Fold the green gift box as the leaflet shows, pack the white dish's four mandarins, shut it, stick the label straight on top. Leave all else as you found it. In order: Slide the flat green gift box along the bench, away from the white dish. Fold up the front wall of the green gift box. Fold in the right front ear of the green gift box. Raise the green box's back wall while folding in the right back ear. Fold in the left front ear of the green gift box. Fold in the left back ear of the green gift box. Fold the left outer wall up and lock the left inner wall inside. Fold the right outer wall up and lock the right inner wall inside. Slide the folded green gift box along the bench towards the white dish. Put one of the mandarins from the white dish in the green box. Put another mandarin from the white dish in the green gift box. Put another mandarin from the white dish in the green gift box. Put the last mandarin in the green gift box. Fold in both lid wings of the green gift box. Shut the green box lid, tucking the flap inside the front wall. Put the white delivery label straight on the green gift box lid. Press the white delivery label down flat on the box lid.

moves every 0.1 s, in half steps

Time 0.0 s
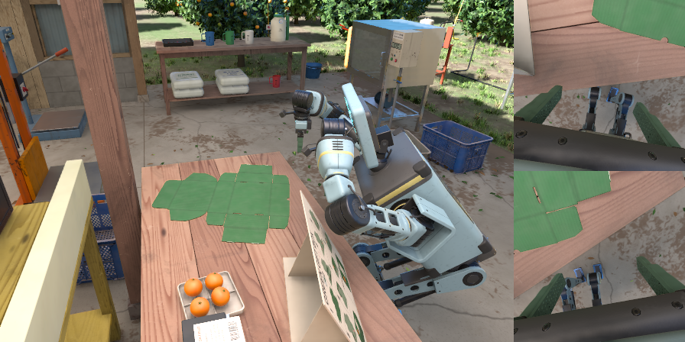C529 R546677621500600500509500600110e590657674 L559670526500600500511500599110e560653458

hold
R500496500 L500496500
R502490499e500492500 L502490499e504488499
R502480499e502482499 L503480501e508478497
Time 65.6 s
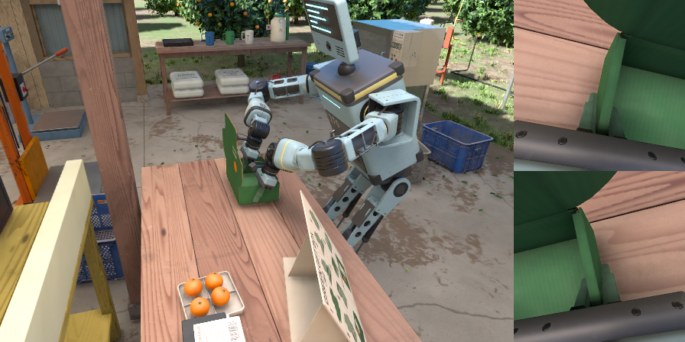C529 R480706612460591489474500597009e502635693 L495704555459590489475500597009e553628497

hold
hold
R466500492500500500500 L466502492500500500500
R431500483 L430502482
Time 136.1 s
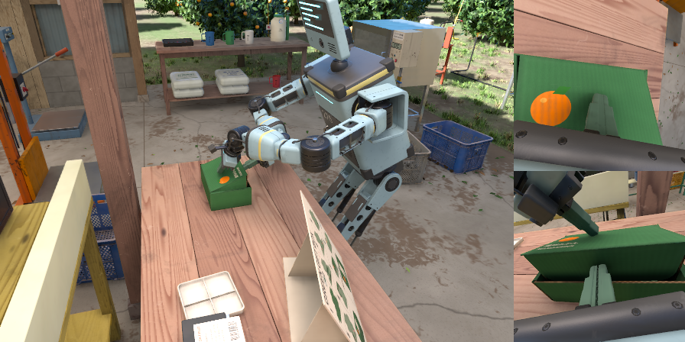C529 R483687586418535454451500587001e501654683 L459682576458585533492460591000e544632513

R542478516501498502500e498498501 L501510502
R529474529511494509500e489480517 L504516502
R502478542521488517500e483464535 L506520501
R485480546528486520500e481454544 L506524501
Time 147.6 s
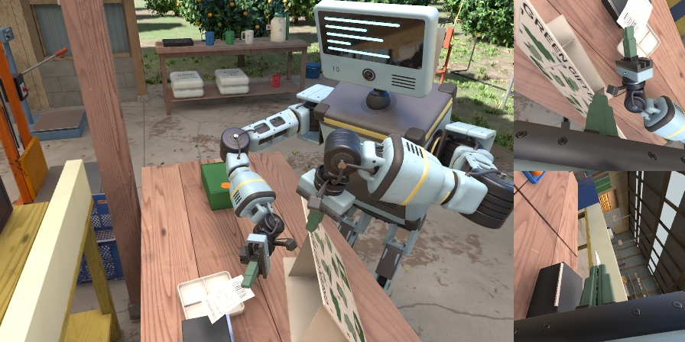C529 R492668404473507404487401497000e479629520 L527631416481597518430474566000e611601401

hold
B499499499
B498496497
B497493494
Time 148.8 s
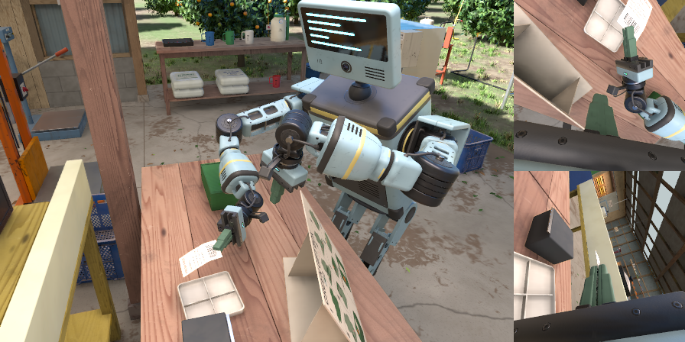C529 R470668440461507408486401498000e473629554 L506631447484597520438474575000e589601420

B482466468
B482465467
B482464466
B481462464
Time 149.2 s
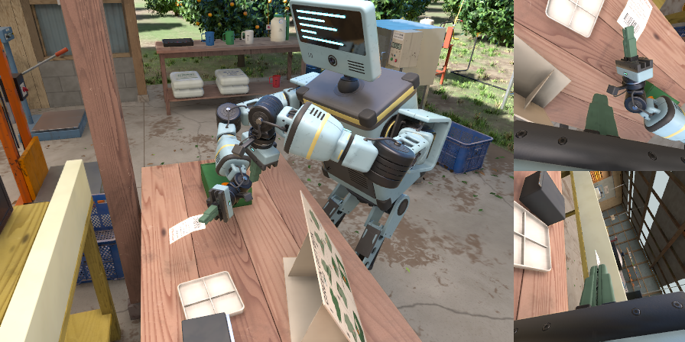C529 R456668471452507412486401500000e470629583 L492631474486597521446474580000e573601438

B480462464
B480462464
B480462464
B480462464
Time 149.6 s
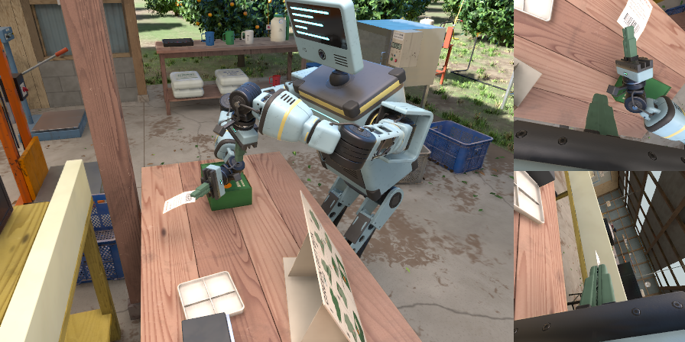C529 R445668506443507418486401501000e471629616 L481631505488597523456474586000e558601460

B481463465
B482464466
B482466468
B483468470
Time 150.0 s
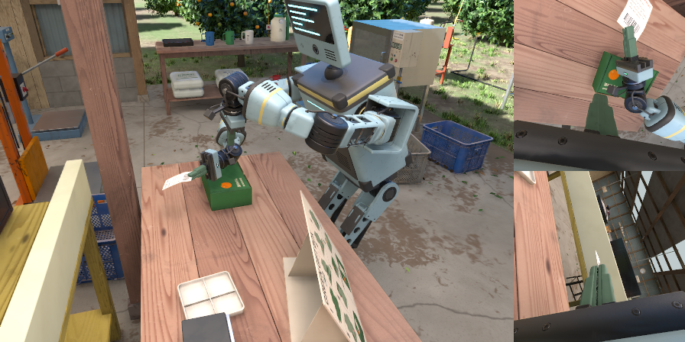C529 R437668538435507424487401503000e475629646 L474631534491597524464474590000e545601482

B485470472
B486472474
B487475476
B489478479
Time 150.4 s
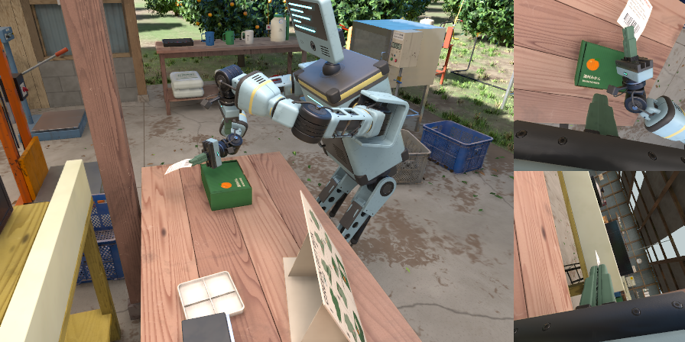C529 R434668564429507429487401504000e480629669 L470631557492597524471474592000e537601500

B491481482
B493485486
B494488489
B496492492
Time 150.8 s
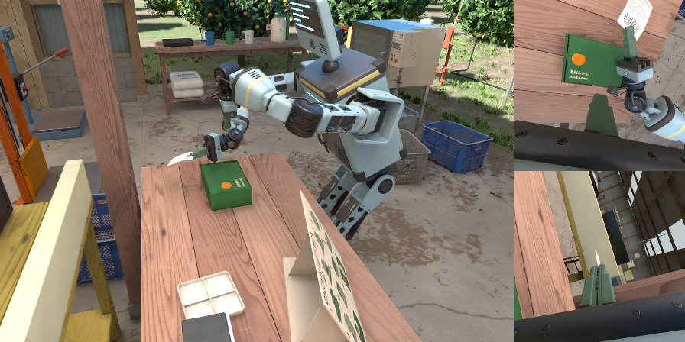C529 R433668577427507432487401504000e484629682 L469631569493597525475474593000e533601511

B498495496
hold
hold
hold
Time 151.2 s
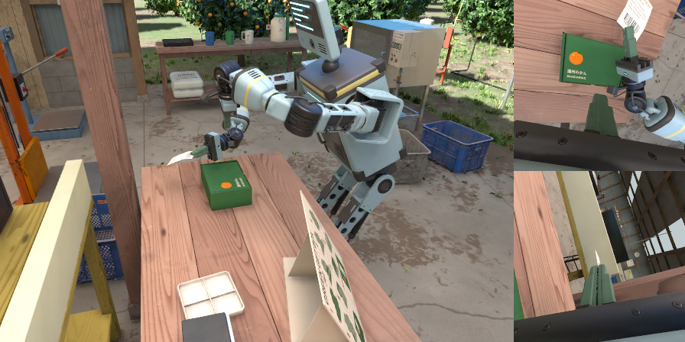C529 R433668578426507433487401504000e484629684 L469631570493597525475474593000e532601513

hold
hold
hold
hold
R542500506502488499500 L510536501
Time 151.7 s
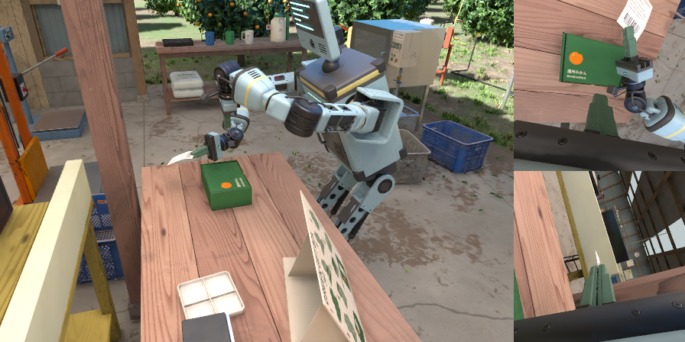C529 R433668578426507433487401504000e484629684 L469631570493597525475474593000e532601512

R587500512502478499500e501492545 L518570502
R605502517502474499500e503490551 L524586503
R604500515502472499500e503492548 L524582503
R602506516503472498500e505496547 L523586502
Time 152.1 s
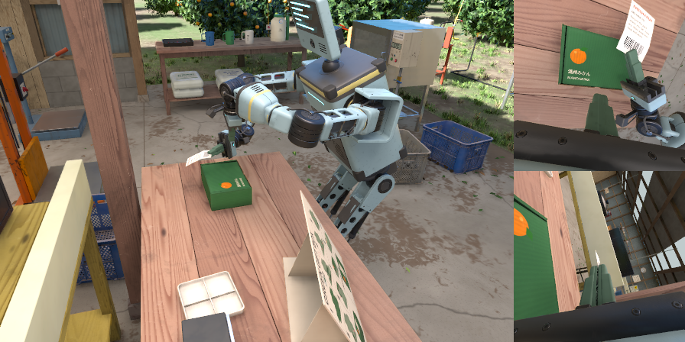C529 R453668581440509421485401500000e485628694 L473647570493597525475474593000e535610507

R600508517502474499500e506500542 L521584503
R593514517503476501500e508506533 L521582503500498500500
R580530516502480499500e508520526 L521578503
R550546510500488500500e507534510 L513548501
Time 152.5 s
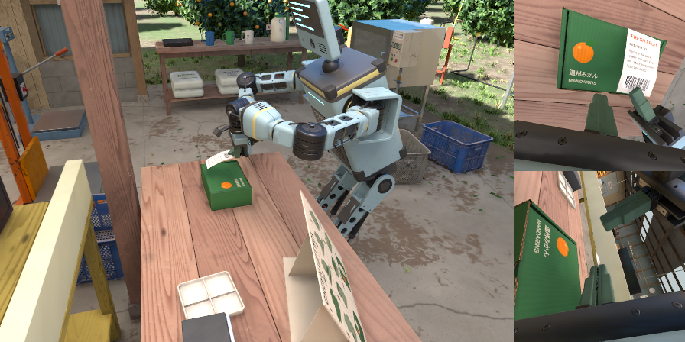C529 R473672585454510412485401496000e486629701 L478665571493597525475474593000e538618504

R522556504e506540498
R506536501
R503514501
hold
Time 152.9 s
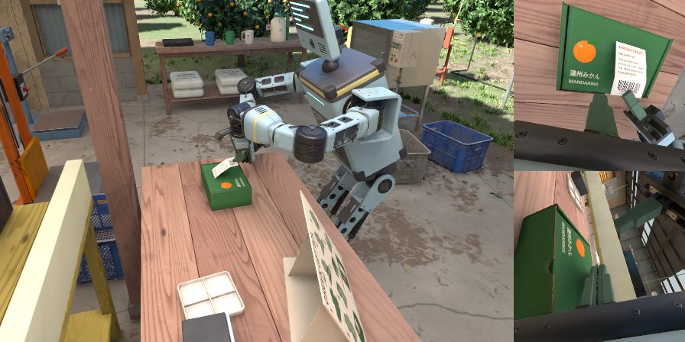C529 R476679586456510411485401496000e487635701 L478667571493597525474474593000e538619503

hold
hold
hold
hold
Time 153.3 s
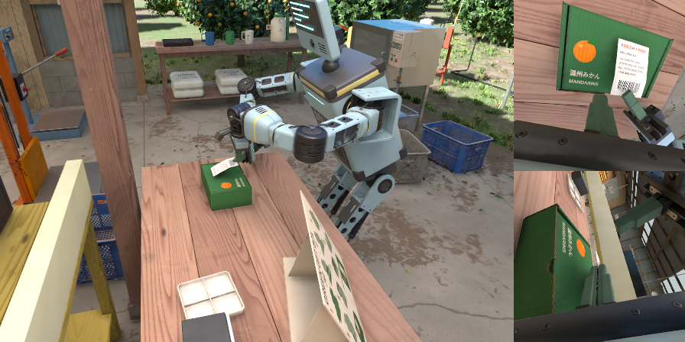C529 R476679586456510411485401496000e487635701 L478667571493597525474474593000e538619503

R501498497 L502498499
hold
R499500498
hold
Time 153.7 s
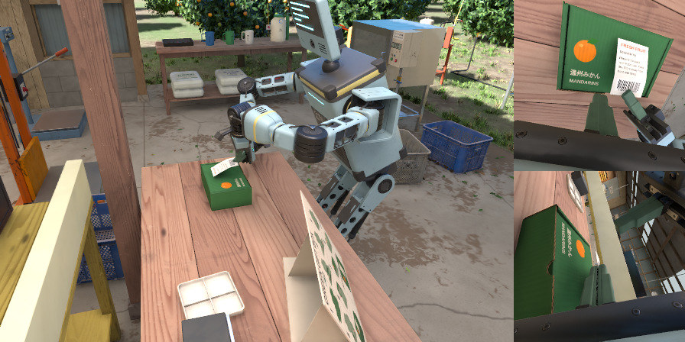C529 R476679585456510411485401496000e487635700 L479667571493597525474474593000e538619503

hold
R503514505500498500500 L473504528496500498511
R504530507500496500500 L447508554491500497524
R503540508 L433514566485500496500
